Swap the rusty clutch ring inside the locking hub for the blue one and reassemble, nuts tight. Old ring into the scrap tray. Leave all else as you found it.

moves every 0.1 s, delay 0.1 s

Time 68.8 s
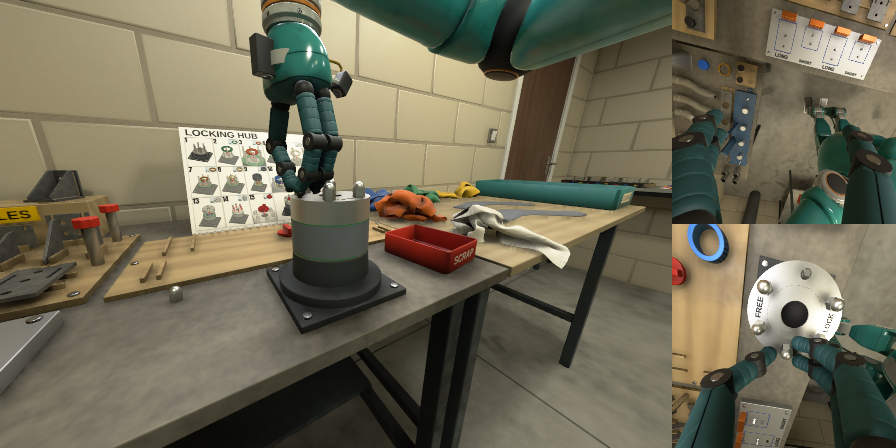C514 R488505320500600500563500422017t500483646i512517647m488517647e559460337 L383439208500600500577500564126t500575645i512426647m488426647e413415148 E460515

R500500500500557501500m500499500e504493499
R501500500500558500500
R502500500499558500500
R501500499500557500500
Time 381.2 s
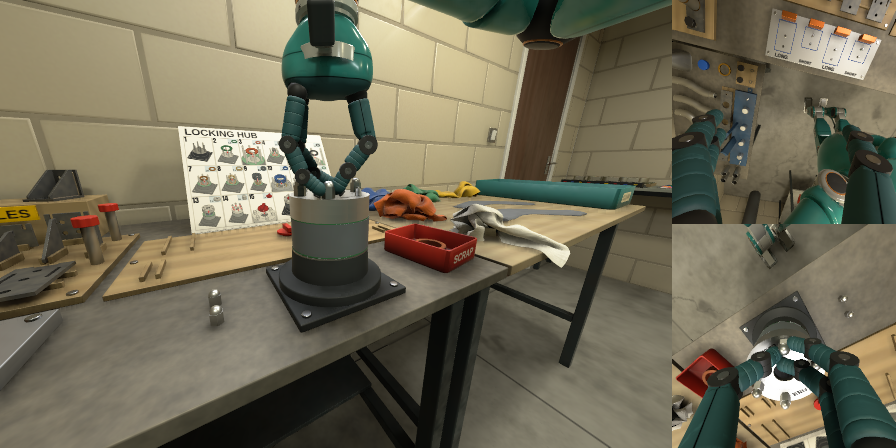C514 R498505316500600500400500509000t500490645i512511647m488498642e569451334 L383439208500600500577500564126t500575645i512426647m488426647e413415148 E460515

R500500499500557500500t500519490
R500499499500555500500
R499499499500547501500e501493498
R499500500500539501500
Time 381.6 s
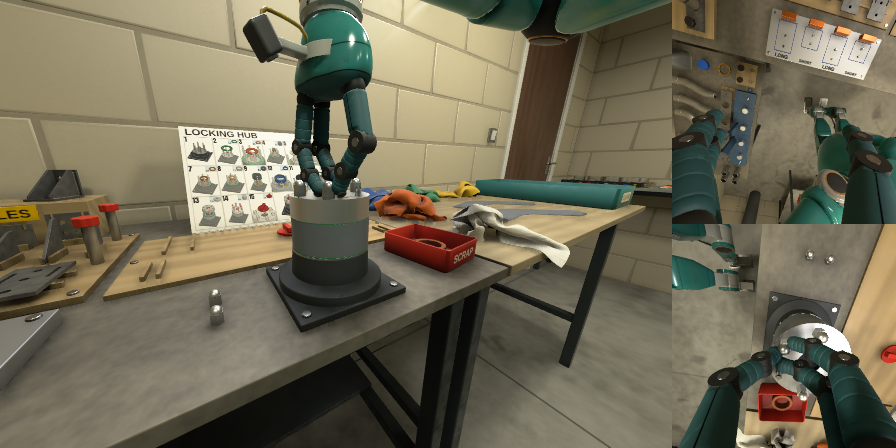C514 R499505315501600500439501579000t500490645i512511647m488497642e570450334 L383439208500600500577500564126t500575645i512426647m488426647e413415148 E460515

R499499500500535500500
R499499500501533500500
R499499500501533500500
R499499500500534501500
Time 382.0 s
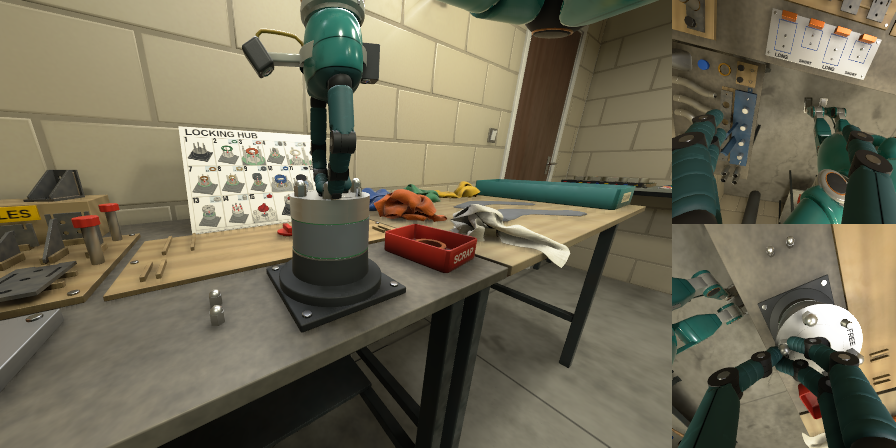C514 R499505314501600500487500599000t500490645i512511647m488497642e570448333 L383439208500600500577500564126t500575645i512426647m488426647e413415148 E460515

R498499500500534501500
R499499500500531500500
R499499501500519500500
hold
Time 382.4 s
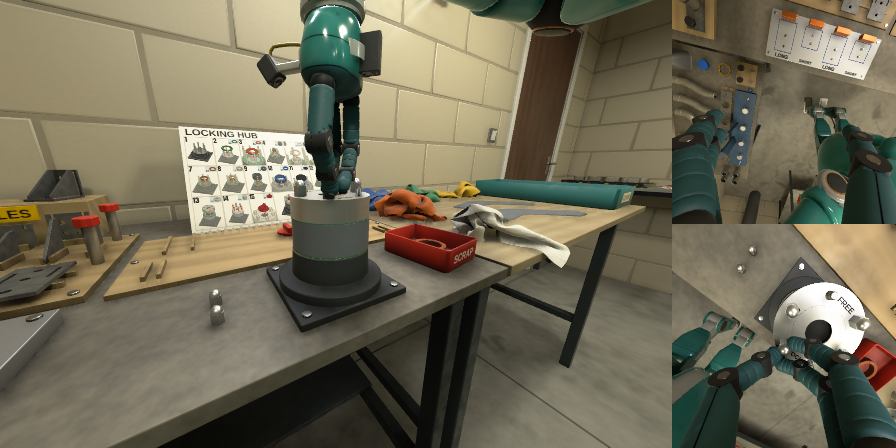C514 R499505313500600499533501594000t500490645i512511647m488497642e570448333 L383439208500600500577500564126t500575645i512426647m488426647e413415148 E460515

hold
R500500500500500500500
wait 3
R500499501500501500500t500516492i500483492m500497498
R499499502501502500500t500507497i500493497m500499499
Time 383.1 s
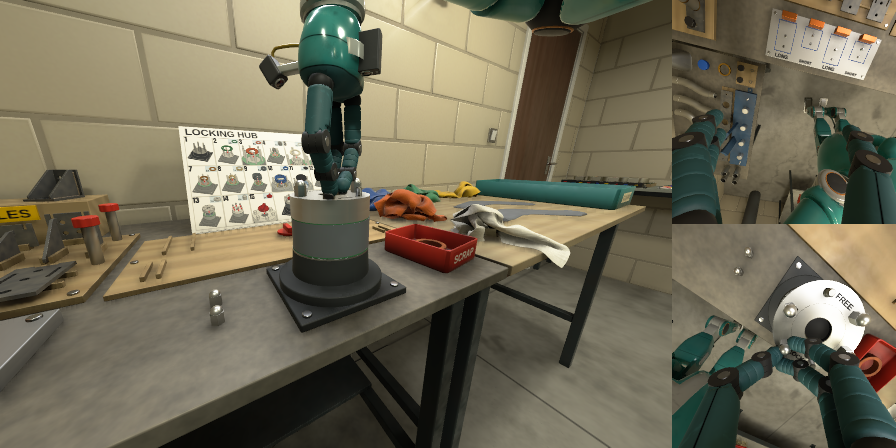C514 R499505313500600499535501594000t500490645i512512647m488497642e570448333 L383439208500600500577500564126t500575645i512426647m488426647e413415148 E460515

Rt500499500i500501500m500501500
R499498502500499501500t500498500i500502500m500502500
R499498502500500501500t500498499i500503500m500503500
R499497501500501500500t500501499i500500499m500501500
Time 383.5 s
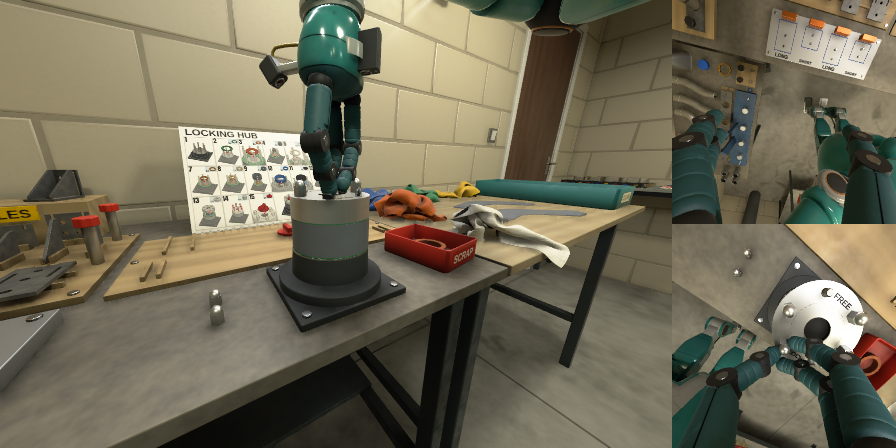C514 R499505314500600500536500593001t500487646i512513647m488498642e570448333 L383439208500600500577500564126t500575645i512426647m488426647e413415148 E460515

R495488501500500500500t500499499i500503500m500504500
R490479501500495500500t500496500i500503500m500512503
R482483502500478500500t500496500m500514504
R474492502500461500500m500512504
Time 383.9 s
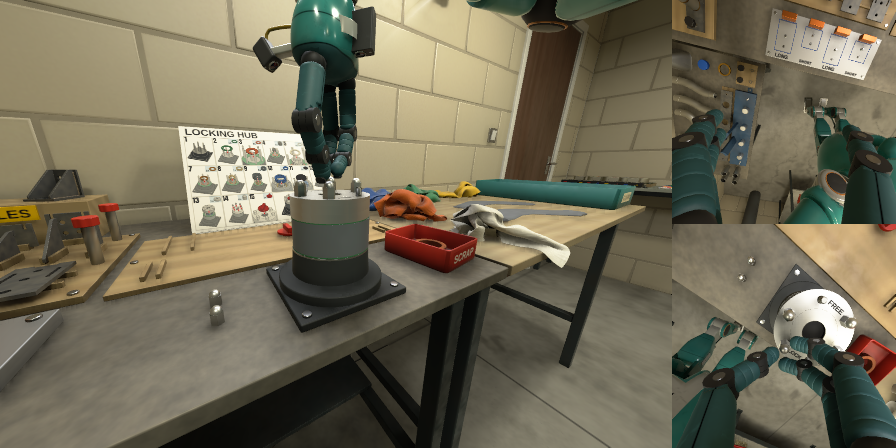C514 R496499314500600500534500594006t500485645i512515647m488503642e568446333 L383439208500600500577500564126t500575645i512426647m488426647e413415148 E460515

R468498503500454499500m500508502
R465500503500453499500m500504501e463505505
R466504502500453500500m500503501
R470508500500453501500
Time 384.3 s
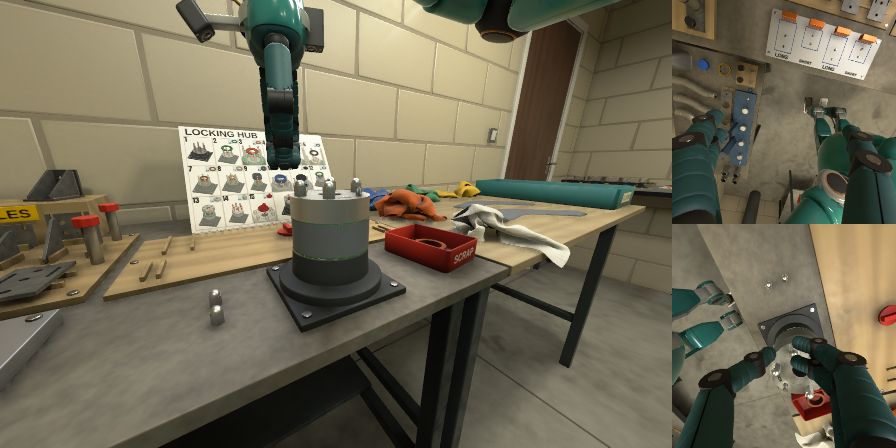C514 R483497315501600500470501595016t500483645i512517647m488515646e554449336 L383439208500600500577500564126t500575645i512426647m488426647e413415148 E460515

R475515499500453501500
R479521498500452501500
R482528496500452500500e482517501
R485531495501453500500e485518501
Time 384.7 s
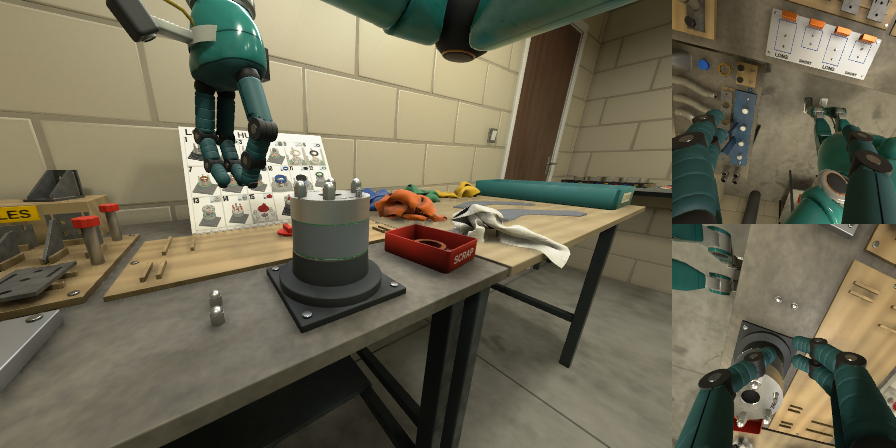C514 R472504315500600499415500552017t500483645i512517647m488516647e542455337 L383439208500600500577500564126t500575645i512426647m488426647e413415148 E460515

R486531495500453501500e486518500
R488532495500454500500e488519500
R489532496500461500500e489518499
R492533497500469500500
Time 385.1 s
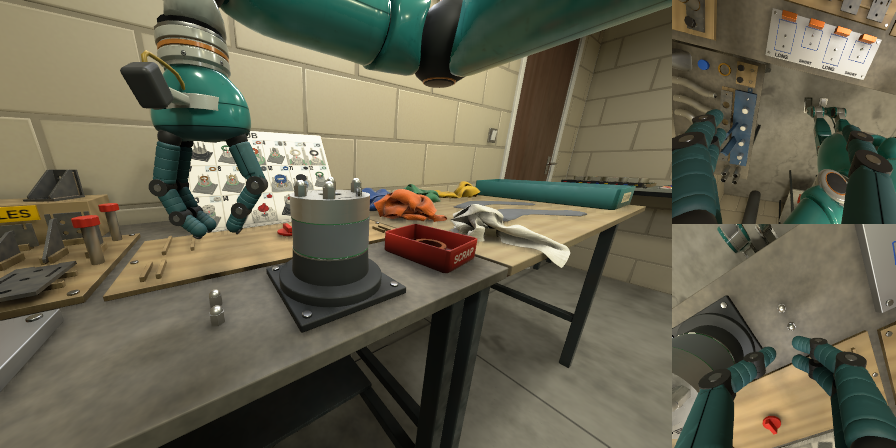C514 R465518313500600500401500484017t500483645i512517647m488516647e535463337 L383439208500600500577500564126t500575645i512426647m488426647e413415148 E460515

R495529498500480501500
R499523499500489501500
R500512500
R500504500500499500500
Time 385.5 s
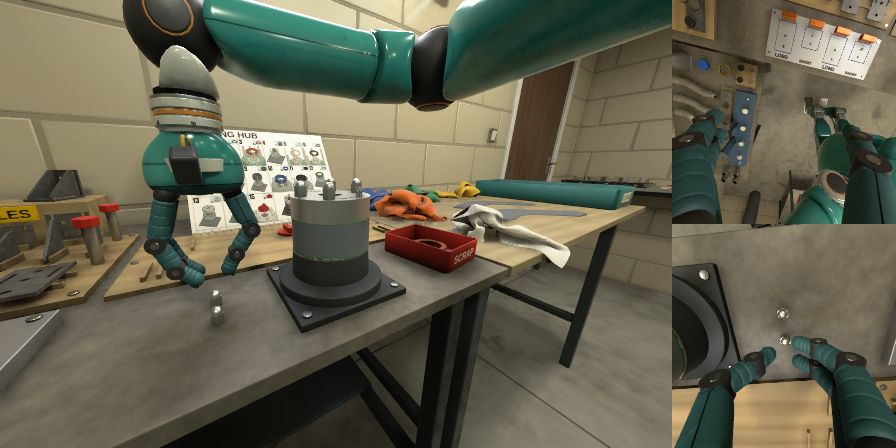C514 R463530312500600500412500452017t500483645i512517647m488516647e533470337 L383439208500600500577500564126t500575645i512426647m488426647e413415148 E460515

hold
hold
R500507500
R500514500
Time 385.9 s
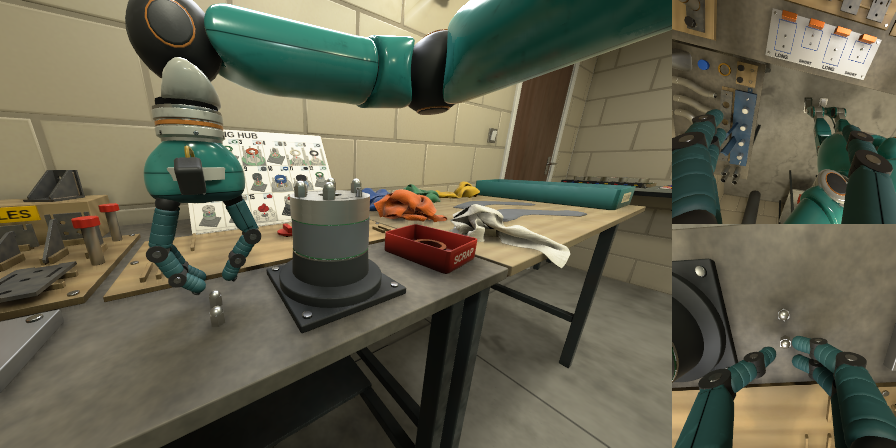C514 R463532312500600500413500451017t500483645i512517647m488516647e533471337 L383439208500600500577500564126t500575645i512426647m488426647e413415148 E460515

R500516500
R500513500t500503501i500495500m500496500
R500508500t500504501m500495500
Rt500504500i500495500m500495500
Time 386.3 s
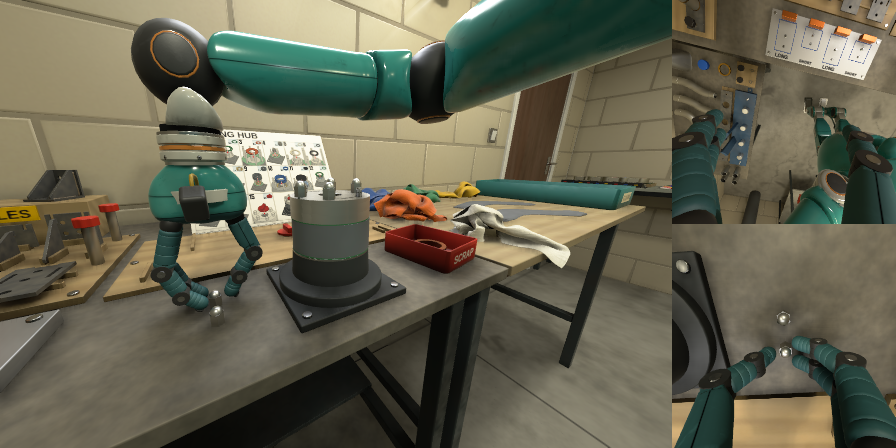C514 R463538312500600500413500452016t500483645i512516647m488516647e533474337 L383439208500600500577500564126t500575645i512426647m488426647e413415148 E460515

Rt500506500i500494500m500495500
Rt500506500i500494500m500495500
Ri500494500m500495500
Rt500500499i500499500m500494500
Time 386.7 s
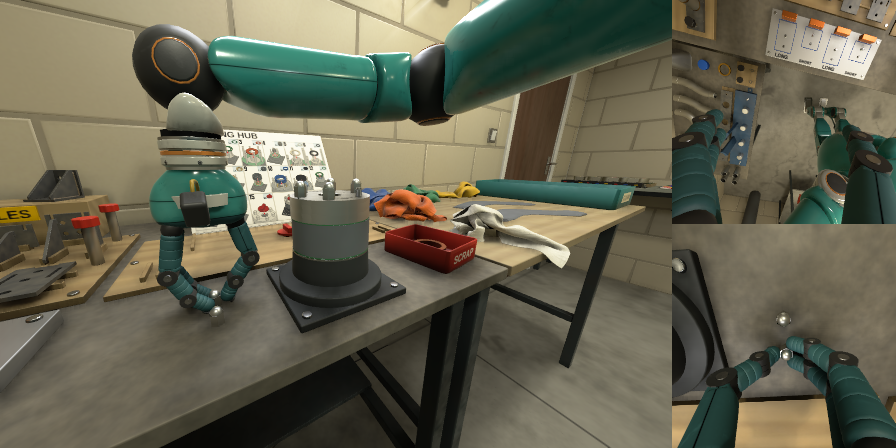C514 R463538312500600500412500452005t500488646i512510647m488510647e533474337 L383439208500600500577500564126t500575645i512426647m488426647e413415148 E460515

Rt500503499i500497499m500498499
Rt500507497i500495498m500497498
Rt500510496i500494497m500496497
R501498500500499500500
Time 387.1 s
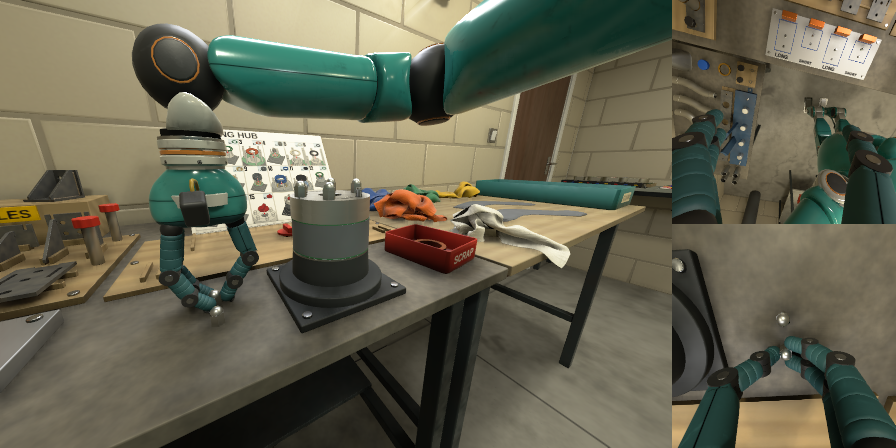C514 R463538312500600500413500452003t500489646i512509647m488508647e533474337 L383439208500600500577500564126t500575645i512426647m488426647e413415148 E460515

R501485501500497500500t500508497i500494497m500495498
R500469501500492500500
R502461501500481500500
R506460501500469500500
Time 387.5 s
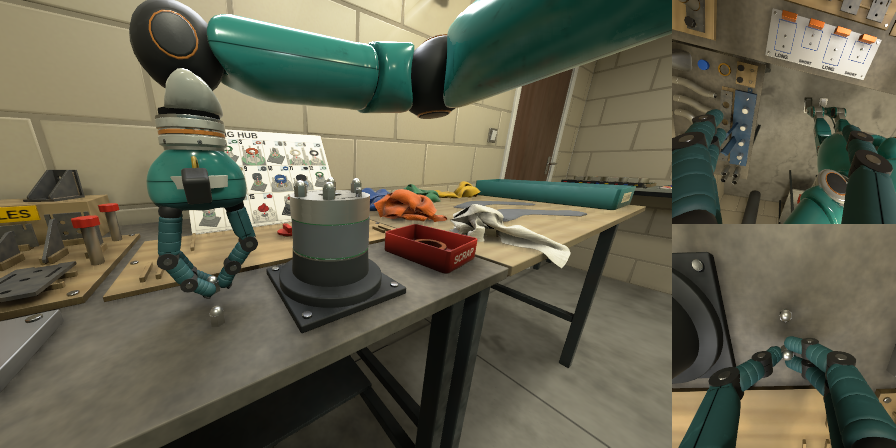C514 R463531312500600500416500446001t500490645i512509647m488509646e533471337 L383439208500600500577500564126t500575645i512426647m488426647e413415148 E460515

R509463503500460500500e508478501
R511466504501454500500
R512468505501451499500
R513467505500451499500
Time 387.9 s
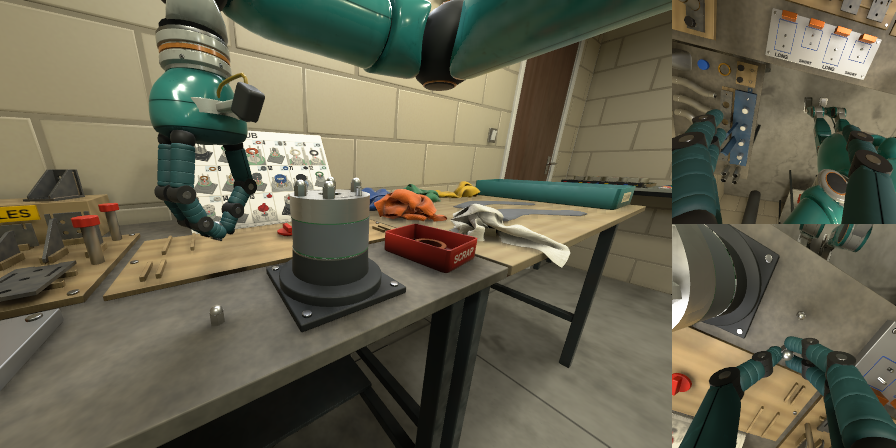C514 R467515314500600500458500409001t500490645i512509647m488509647e537462337 L383439208500600500577500564126t500575645i512426647m488426647e413415148 E460515

R515469506500451499500
R516472508500451500500
R520479514500451500500e520491500
R525486521500451499500e527493500
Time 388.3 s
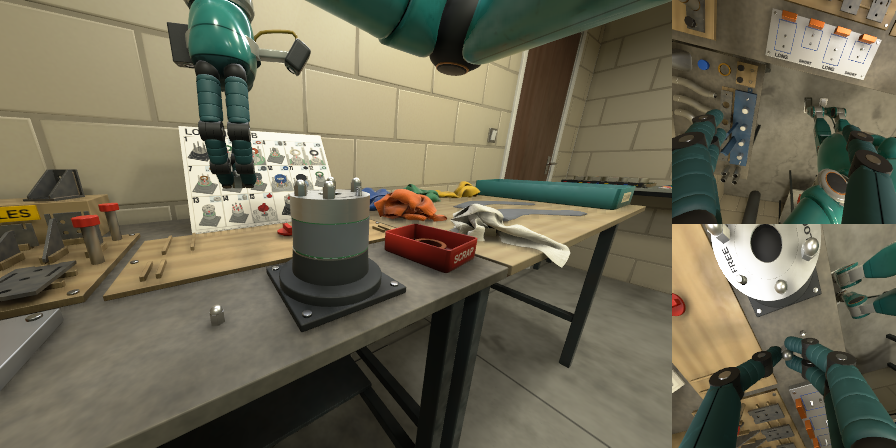C514 R473501316500600500531500405001t500490645i512509647m488509647e543457338 L383439208500600500577500564126t500575645i512426647m488426647e413415148 E460515

R528493526500451500500
R528501527500454500500
R521509521500469499500
R511512512501486500500
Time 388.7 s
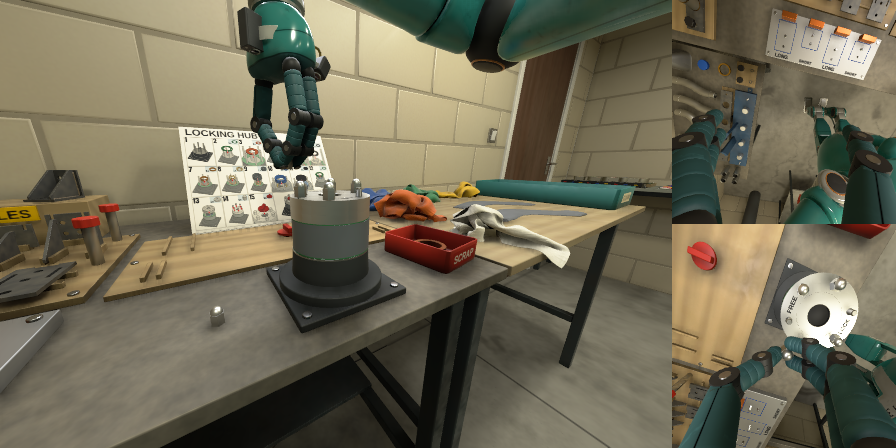C514 R485498327500600500586500449001t500490645i512509647m488509647e556457337 L383439208500600500577500564126t500575645i512426647m488426647e413415148 E460515

R504508505501495500500
hold
hold
R500500500
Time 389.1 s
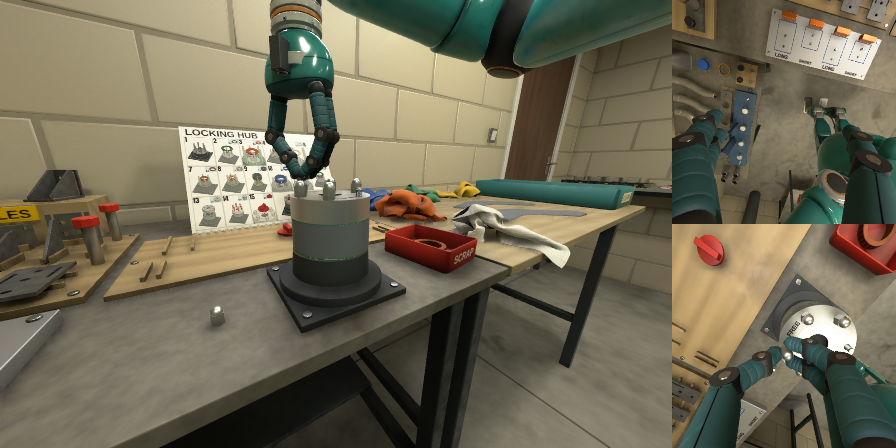C514 R488501330500600500592500461001t500490645i512509647m488509647e560459337 L383439208500600500577500564126t500575645i512426647m488426647e413415148 E460515

hold
R500501500
R501502500
R501503500
R500504500
R500506500
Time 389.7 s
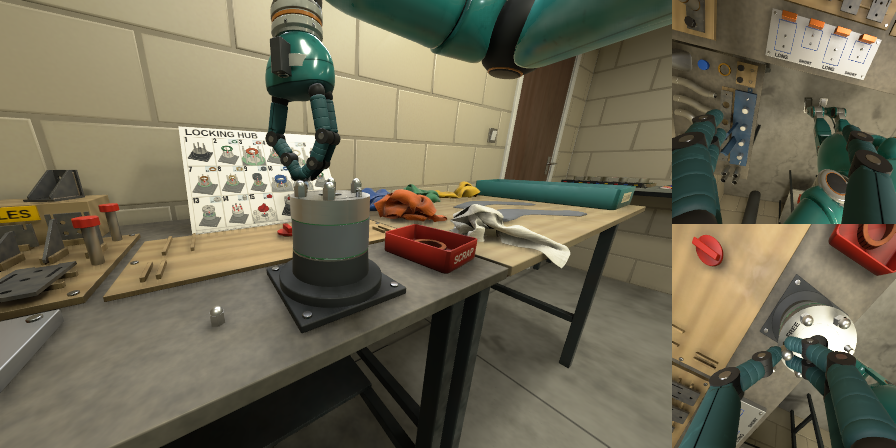C514 R488502330500600500592500461001t500490645i512509647m488509647e560459337 L383439208500600500577500564126t500575645i512426647m488426647e413415148 E460515

R500506500
R500505500
R500505500
hold
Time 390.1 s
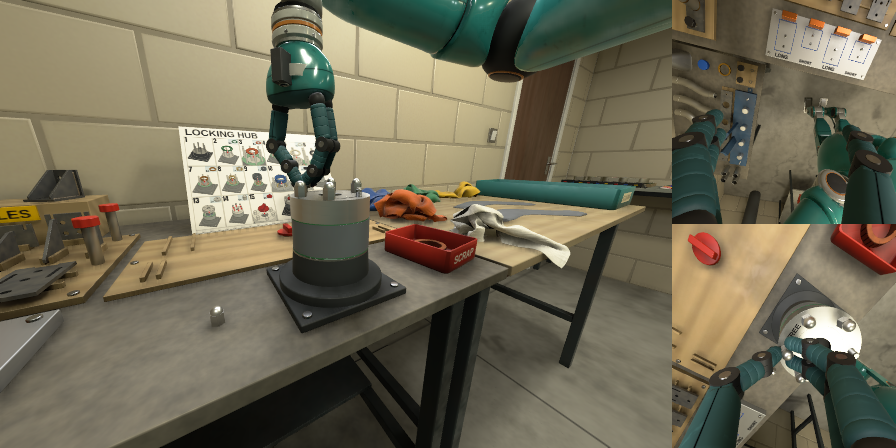C514 R488504330500600500592500461001t500490645i512509647m488509647e561460337 L383439208500600500577500564126t500575645i512426647m488426647e413415148 E460515

R500501500
R500500500
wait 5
R500500500500524500500t500508496i500493497m500493497
R501501501499548500500t500510496i500492497m500492497
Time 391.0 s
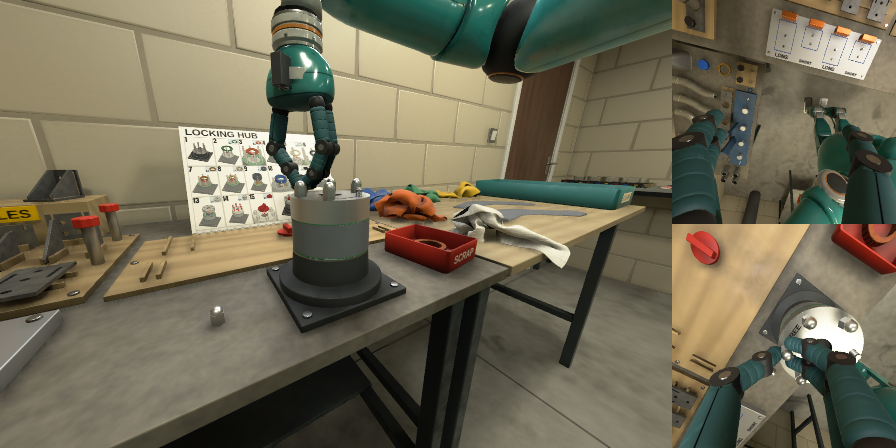C514 R488505330500600500592500461001t500490646i512508647m488508646e561460337 L383439208500600500577500564126t500575645i512426647m488426647e413415148 E460515

R501501501499556500500
R501500501500557500500t500509496m500493497
R501500501500557500500t500510496e503494499
R501501500500557500500
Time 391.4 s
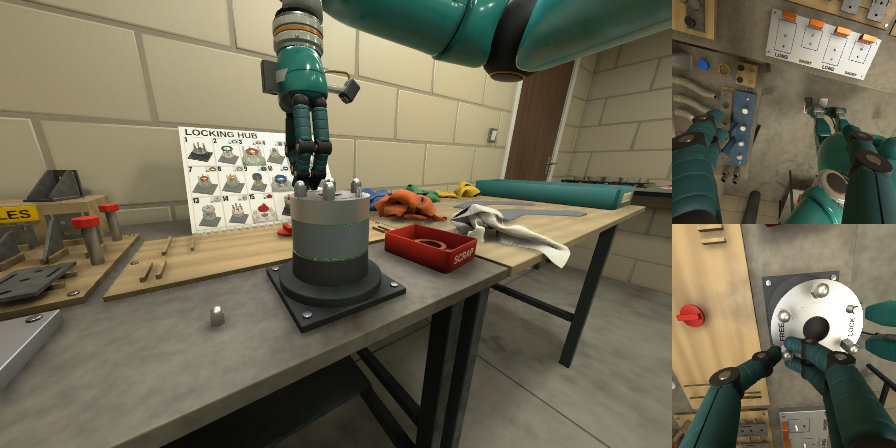C514 R488505330500600500537500407001t500490646i512508646m488508646e561460337 L383439208500600500577500564126t500575645i512426647m488426647e413415148 E460515

R501500500500557500500
R501500499500557500500
R501501499500557500500e502495499
R501501499500557500500
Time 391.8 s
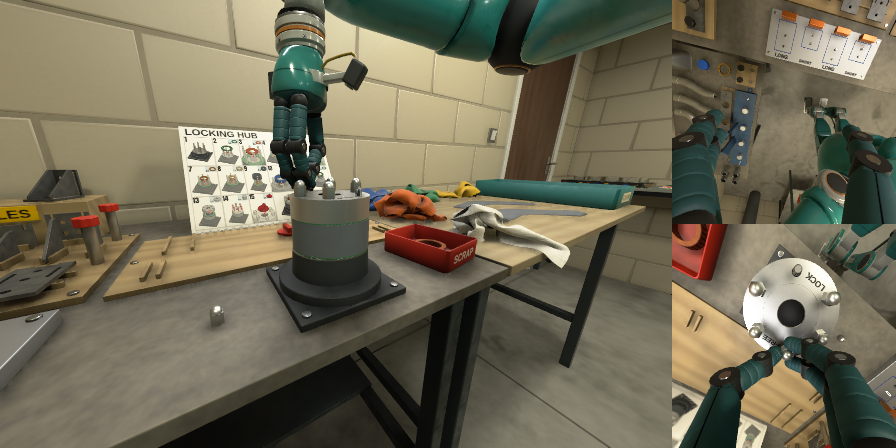C514 R489505330500600500454500411000t500490646i512508646m488508646e562458337 L383439208500600500577500564126t500575645i512426647m488426647e413415148 E460515

R500500499500557500500
R500500498500557500500
R500501498500557501500e501493498
R499501499500557501500
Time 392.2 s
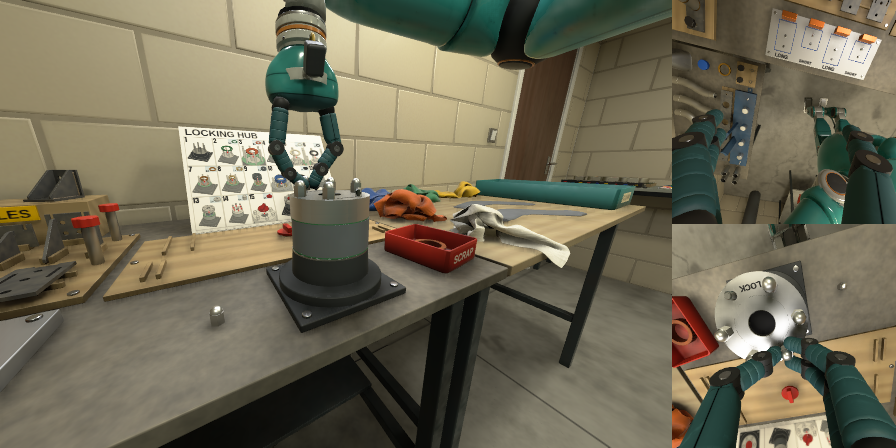C514 R490505330500600500403500478000t500490646i512508646m488508646e563456337 L383439208500600500577500564126t500575645i512426647m488426647e413415148 E460515

R499500499500558500500
R499501499500557500500
R498501499500557500500
R498500499500557500500
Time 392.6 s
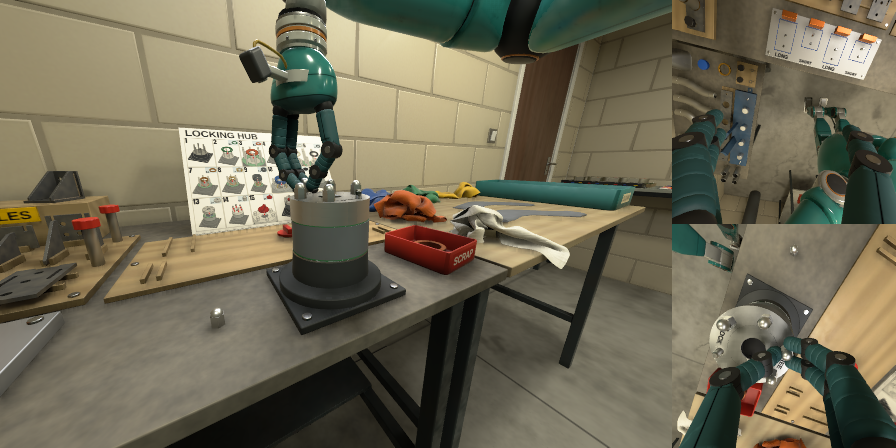C514 R489505329500600500420500560000t500490646i512508646m488508646e563455336 L383440208500600500577500564126t500575645i512426647m488426647e413415148 E460515

R498500500500557500500e498493499
R498501500500557500500
R498500500500558501500
R498500501500557501500
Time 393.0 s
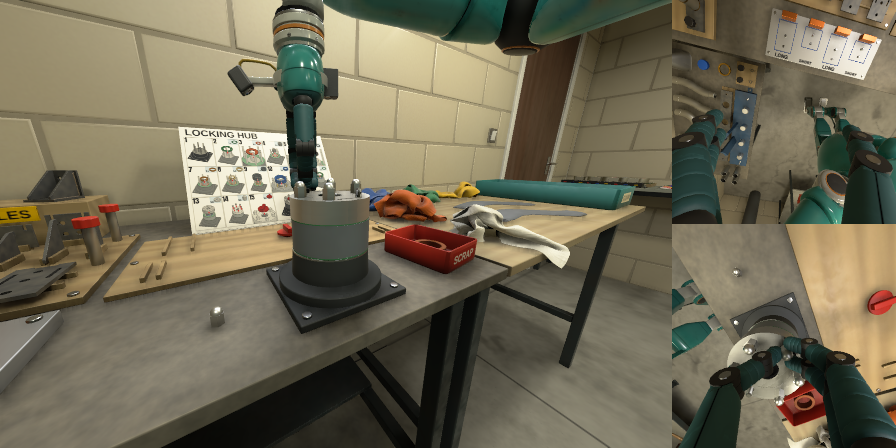C514 R489505329500600500493500600000t500490646i512508646m488508646e562452336 L383439208500600500577500564126t500575645i512426647m488426647e413415148 E460515

R498501501500557500500
R498501501500553500500
R499500501500533500500
R500500501500512500500
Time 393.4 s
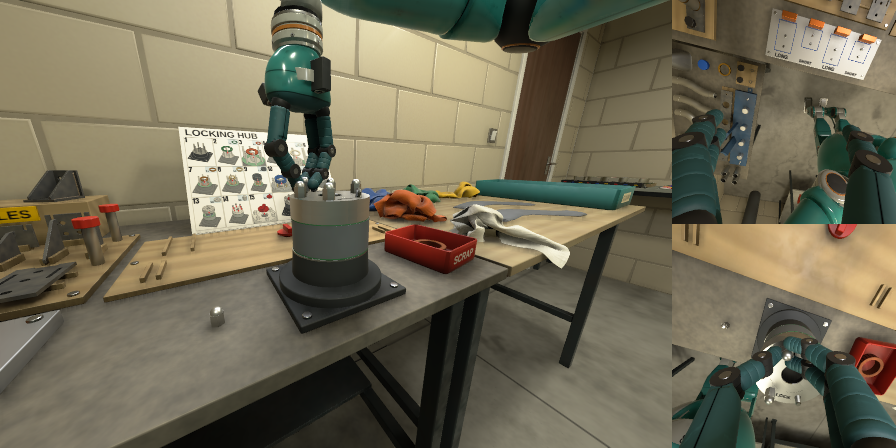C514 R488505329500600500570500571000t500491646i512508646m488508646e562452336 L383439208500600500577500564126t500575645i512426647m488426647e413415148 E460515

hold
hold
R500499500500501500500t500508496i500494498m500494498
Rt500503499i500498499m500498499
